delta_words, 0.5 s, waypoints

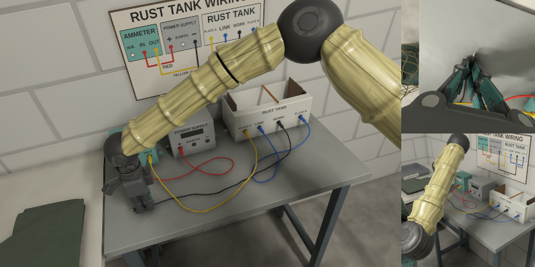R -244 661 482, 0 100 0, -24 0 97, 10. Camera 1503, -7 64 77, 99 11 0

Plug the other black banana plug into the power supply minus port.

R right 67 up 75 away 66 tipaway 6 cw 24 tipleft 20 close 10
